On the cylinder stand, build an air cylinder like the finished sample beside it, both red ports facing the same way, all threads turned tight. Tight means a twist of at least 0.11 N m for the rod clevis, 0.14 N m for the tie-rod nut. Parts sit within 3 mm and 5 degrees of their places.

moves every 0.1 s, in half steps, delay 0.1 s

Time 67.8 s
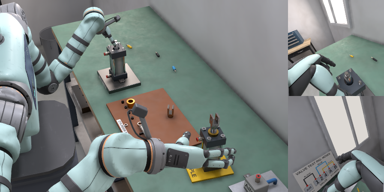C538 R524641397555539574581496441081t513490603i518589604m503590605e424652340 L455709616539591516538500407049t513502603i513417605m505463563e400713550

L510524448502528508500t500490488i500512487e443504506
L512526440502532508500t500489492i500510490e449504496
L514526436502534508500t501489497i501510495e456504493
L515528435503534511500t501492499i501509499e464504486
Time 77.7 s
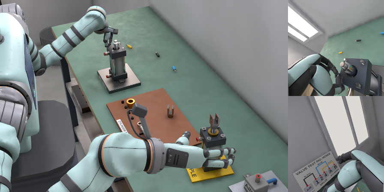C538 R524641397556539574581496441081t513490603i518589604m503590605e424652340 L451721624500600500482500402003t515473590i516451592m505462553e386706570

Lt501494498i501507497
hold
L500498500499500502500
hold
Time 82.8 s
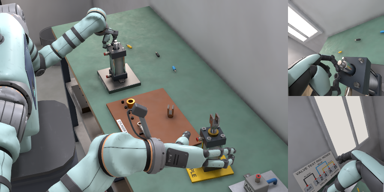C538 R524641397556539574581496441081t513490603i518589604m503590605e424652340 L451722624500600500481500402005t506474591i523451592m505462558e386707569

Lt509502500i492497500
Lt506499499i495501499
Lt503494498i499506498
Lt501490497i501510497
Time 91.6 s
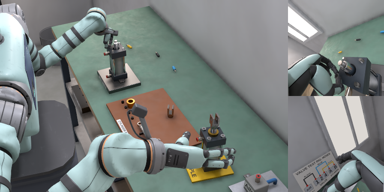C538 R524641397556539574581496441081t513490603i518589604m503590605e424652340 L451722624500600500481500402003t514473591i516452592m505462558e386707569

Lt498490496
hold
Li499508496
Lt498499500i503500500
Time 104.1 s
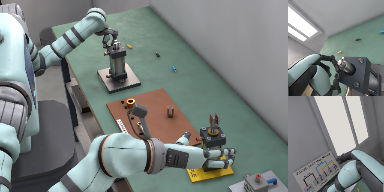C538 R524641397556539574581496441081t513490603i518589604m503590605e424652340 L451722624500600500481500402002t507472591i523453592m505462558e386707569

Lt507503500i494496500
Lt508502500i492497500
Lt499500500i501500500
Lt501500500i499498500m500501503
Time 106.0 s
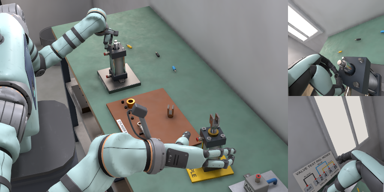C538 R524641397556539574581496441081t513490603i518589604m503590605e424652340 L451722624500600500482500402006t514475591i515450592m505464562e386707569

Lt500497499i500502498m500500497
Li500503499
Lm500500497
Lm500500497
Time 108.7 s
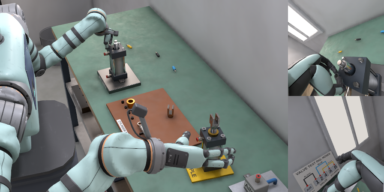C538 R524641397556539574581496441081t513490603i518589604m503590605e424652340 L451722624500600500482500402005t517474590i515450591m506463558e386707569

hold
Li501509496
Lt498492496i502509495m500500501
Lt498492496i503508495
Lt497492497
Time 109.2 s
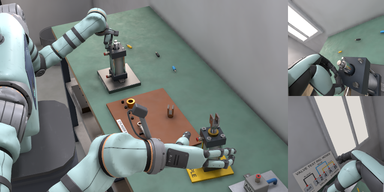C538 R524641397556539574581496441081t513490603i518589604m503590605e424652340 L452722624500600500482500402003t515473591i515451593m506463559e386707569

Lt498491497i502508496
Li500508496
Lt500491497
Lt497500500i503500500
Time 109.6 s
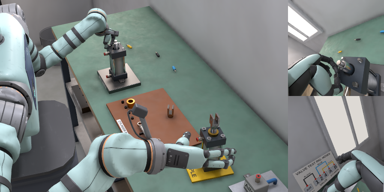C538 R524641397556539574581496441081t513490603i518589604m503590605e424652340 L452722624500600500482500402000t511471590i520454592m506463560e386707569

Lt496502500i504497500
Lt495503500i504496500
Lt498503499i501495500
Lt503503499i497495500
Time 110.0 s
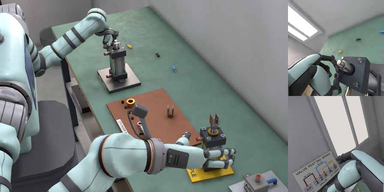C538 R524641397555539574581496441081t513490603i518589604m503590605e424652340 L451722624500600500482500402002t508473591i523453592m506463560e386707569

Lt508503500i492496500
Lt510502500i491497500
Lt507500500i494501500
Lt503496499i498505499
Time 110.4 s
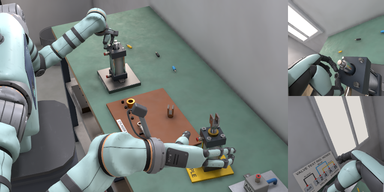C538 R524641397556539574581496441081t513490603i518589604m503590605e424652340 L451722624500600500482500402009t513476590i517447592m506463560e386707569

Lt501492498i501510497
Lt501490498i502511497
Lt499493498
Lt498493498
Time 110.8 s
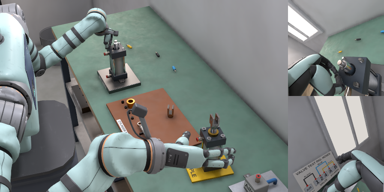C538 R524641397556539574581496441081t513490603i518589604m503590605e424652340 L451722624500600500482500402003t516473590i515451592m506463560e386707569

hold
Lt498493497i502508496
Lt497492497
Li502509496
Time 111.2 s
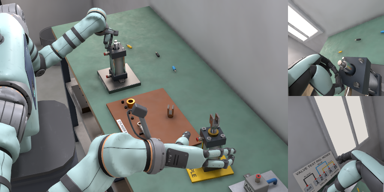C538 R524641397556539574581496441081t513490603i518589604m503590605e424652340 L451722624500600500482500402003t515472590i516451593m506463560e386707569

Lt498491497
Lt499491497
Li499509495
Lt496500500i503500499
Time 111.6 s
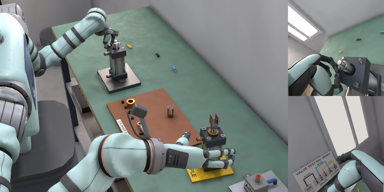C538 R524641397556539574581496441081t513490603i518589604m503590605e424652340 L451722624500600500482500402001t511472591i520452593m506463560e386707569

Lt495502499i504497499
Lt497503500
Lt502503500i499495500
Lt507503500i494496500
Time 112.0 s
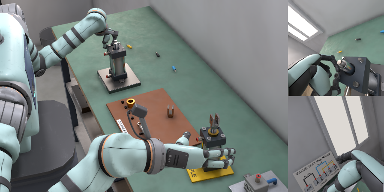C538 R524641397556539574581496441081t513490603i518589604m503590605e424652340 L451722624500600500482500402003t506473590i524451592m506463560e386707569

Lt510503500i491497500
Lt509501500
Lt505498499i496503499
Lt502494498i500508498
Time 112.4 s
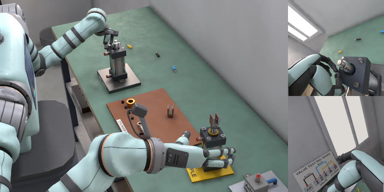C538 R524641397556539574581496441081t513490603i518589604m503590605e424652340 L451722624500600500482500402008t514476590i517447592m506463560e386707569

Lt500491497i501511497
Lt498492498
hold
Lt498493498
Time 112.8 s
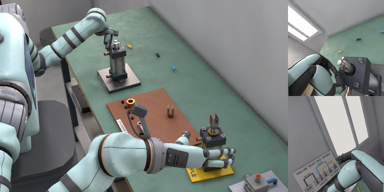C538 R524641397556539574581496441081t513490603i518589604m503590605e424652340 L451722624500600500482500402003t516473590i515451592m506463560e386707569

Lt498493497i502508496
Lt498492497i503508496
Lt497492497
Lt498491497i502509496
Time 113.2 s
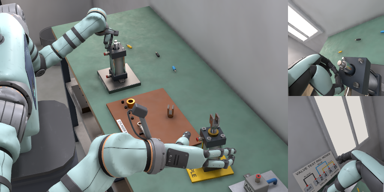C538 R524641397556539574581496441081t513490603i518589604m503590605e424652340 L451722624500600500482500402003t514472590i517451592m506463560e386707569

Lt498491497
hold
Lt497500500i501500500
Lt496502500i503497500
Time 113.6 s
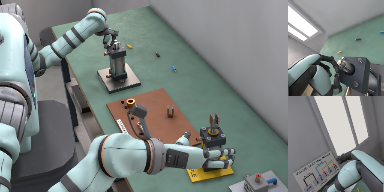C538 R524641397556539574581496441081t513490603i518589604m503590605e424652340 L451722624500600500482500402000t509471590i522453592m506463560e386707569

Lt496503500i503496500
Lt500503500i501496500
Lt505503500i496496500
Lt510503500i492496500
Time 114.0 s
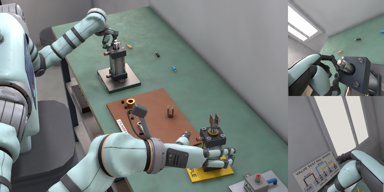C538 R524641397556539574581496441081t513490603i518589604m503590605e424652340 L451723624500600500482500402004t506473590i524450592m506463560e386707569

Lt510502500i492497500
Lt507500499i495501499
Lt502496499i498506498
Lt500491498i501511497
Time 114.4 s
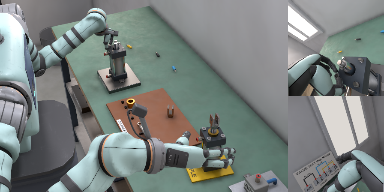C538 R524641397556539574581496441081t513490603i518589604m503590605e424652340 L451722624500600500482500402009t516476590i516447592m506463560e386707569

Lt498491498i501510497
hold
Lt498493497
Lt498493497i502508496
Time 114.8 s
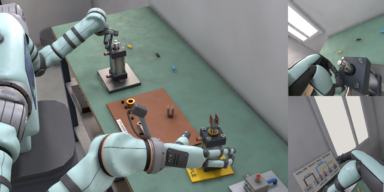C538 R524641397556539574581496441081t513490603i518589604m503590605e424652340 L451722624500600500482500402003t515473590i515451592m506463560e386707569

Lt498492497
Lt498492497i503508496
Lt498491497i502509496
hold
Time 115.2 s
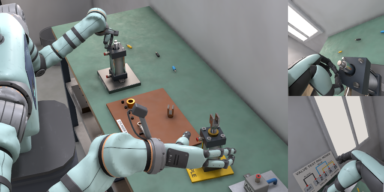C538 R524641397556539574581496441081t513490603i518589604m503590605e424652340 L451722624500600500482500402002t513472590i517451592m506463560e386707569

Lt499491497
Lt497499500i502502500
Lt496501500i504500500
Lt496503500i505497500
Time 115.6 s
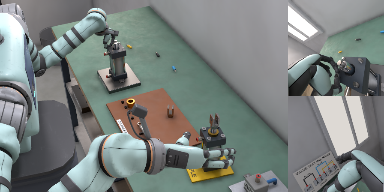C538 R524641397556539574581496441081t513490603i518589604m503590605e424652340 L452722624500600500482500402001t510472590i520452592m506463560e386707569

Lt498503500i502496500
Lt503503500i498495500
Lt508503500i493496500
Lt510502500i491497500
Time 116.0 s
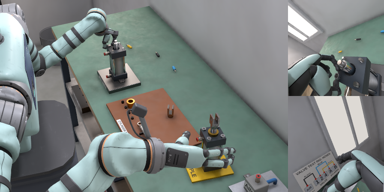C538 R524641397556539574581496441081t513490603i518589604m503590605e424652340 L451723624500600500482500402005t506474590i524450592m506463560e386707569

Li493500499
Lt504497499i497504499
Lt501493498i500509498
Lt500490497i502511497
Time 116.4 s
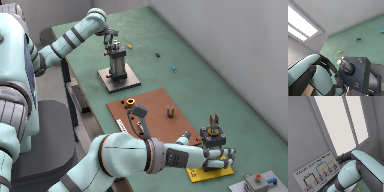C538 R524641397556539574581496441081t513490603i518589604m503590605e424652340 L451722624500600500482500402008t516476590i515448592m506463560e386707569

Lt498492498
hold
Lt497492497i501508496
hold
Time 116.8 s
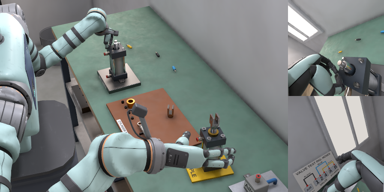C538 R524641397556539574581496441081t513490603i518589604m503590605e424652340 L451722624500600500482500402004t516473591i516451593m506463560e386707569

Lt498492496i502509495
Lt498491496
hold
Lt499491497i500509496
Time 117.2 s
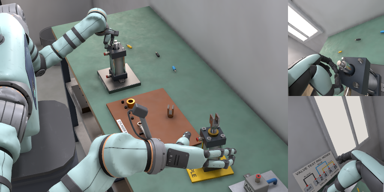C538 R525641397555539574581496441081t513490603i518589604m503590605e424652340 L452722624500600500482500402002t512472590i519452592m506463560e386707569

hold
Lt497500500i503500500
Lt496502500i503497500
Lt497503500i503496500
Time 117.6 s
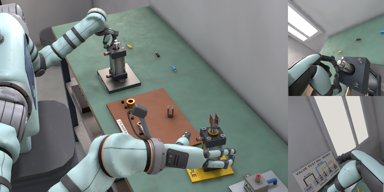C538 R524641397556539574581496441081t513490603i518589604m503590605e424652340 L451722624500600500482500402000t509471590i522454592m506463560e386707569

Lt500503500i499495500
Lt506503500i495495500
Lt510503500i491496500
Lt509502500i492498500
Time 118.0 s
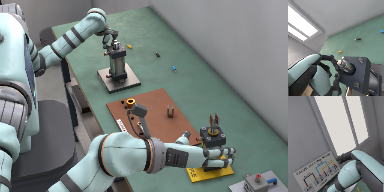C538 R524641397556539574581496441081t513490603i518589604m503590605e424652340 L451723624500600500482500402005t507474590i524449592m506463560e386707569

Lt505499499i495502499
Lt502495498i499507498
Lt500491497i501511497
Lt499492498i502510497
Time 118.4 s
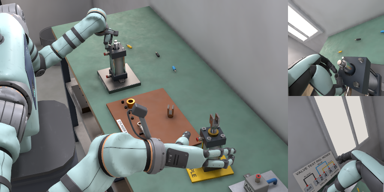C538 R524641397556539574581496441081t513490603i518589604m503590605e424652340 L451722624500600500482500402008t516475590i515447592m506463560e386707569

Lt498492498
hold
Lt498492497
Lt498492497i502509496
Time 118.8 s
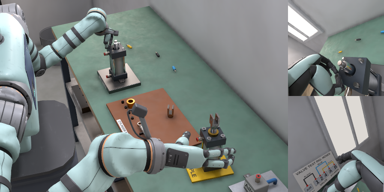C538 R524641397556539574581496441081t513490603i518589604m503590605e424652340 L451722624500600500482500402004t515473590i516451592m506463560e386707569

Lt498491497
hold
Lt500491497i500508496
Lt500491497i500508496
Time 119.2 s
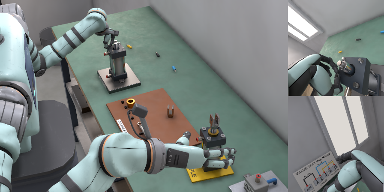C538 R524641397556539574581496441081t513490603i518589604m503590605e424652340 L452722624500600500482500402002t511472590i519452592m506463560e386707569

Lt497499500i503501500
Lt496502500i503499500
Lt496503500i503496500
Lt499503500i501496500
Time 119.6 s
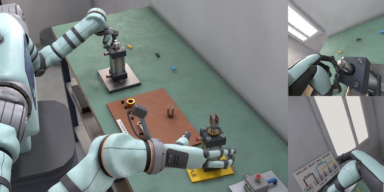C538 R524641397556539574581496441081t513490603i518589604m503590605e424652340 L451722624500600500482500402001t508471591i523453592m506463560e386707569

Lt504503500i497495500
Lt508503500i492496500
Lt510502500i491497500
Lt507500499i494501499
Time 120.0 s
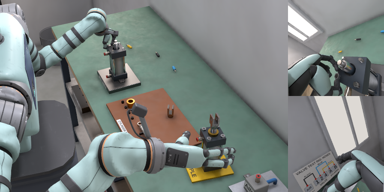C538 R524641397556539574581496441081t513490603i518589604m503590605e424652340 L451723624500600500482500402006t509475591i522448592m506463560e386707569

Lt503496498i498505498
Lt501492497i501510497
Lt500491497i502510497
Lt498493498
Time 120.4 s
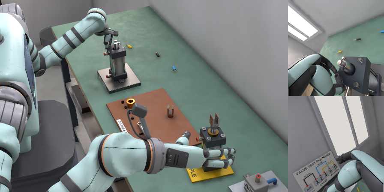C538 R524641397556539574581496441081t513490603i518589604m503590605e424652340 L451722624500600500482500402005t517474589i515450591m506463560e386707569

Lt498492498
Lt497492497i501509496
Lt498492497i502509496
Lt498491497
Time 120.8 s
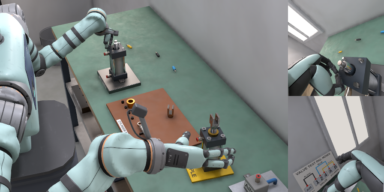C538 R524641397556539574581496441081t513490603i518589604m503590605e424652340 L451722624500600500482500402004t515473590i516450592m506463560e386707569

hold
Lt499491496i500509496
hold
Lt500491497
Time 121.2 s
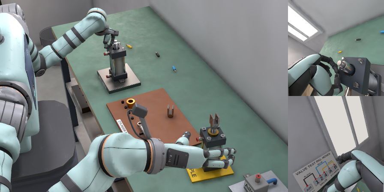C538 R524641397556539574581496441081t513490603i518589604m503590605e424652340 L452722624500600500482500402001t511472590i520452592m506463560e386707569

Lt497501500i503500500
Lt496503500i504497500
Li503496500
Lt501503500i499495500
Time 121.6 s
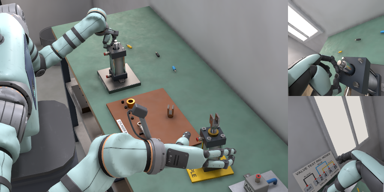C538 R524641397556539574581496441081t513490603i518589604m503590605e424652340 L451722624500600500482500402001t507472590i523453592m506463560e386707569

Lt507503500i494496500
Lt510503500i491497500
Lt509501500i493499500
Lt505498499i497503499
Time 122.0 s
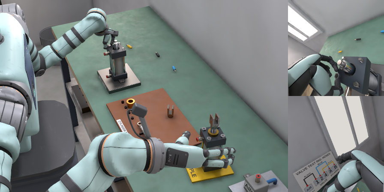C538 R524641397556539574581496441081t513490603i518589604m503590605e424652340 L451723624500600500482500402007t510475590i520448592m506463560e386707569

Lt502494498i500508498
Lt500491497i501511497
Lt498492498i501509497
hold
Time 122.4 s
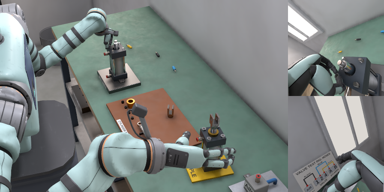C538 R524641397556539574581496441081t513490603i518589604m503590605e424652340 L451722624500600500482500402004t517474590i516450592m506463560e386707569

Lt498492497
Lt497492497i502509496
Lt497491496
Li503509495
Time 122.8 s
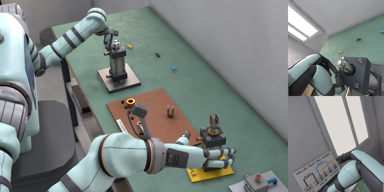C538 R524641397556539574581496441081t513490603i518589604m503590605e424652340 L451722624500600500482500402004t515473591i515451593m506463560e386707569

Lt498490496
hold
Lt500490497i500509496
Lt497500500i502501500
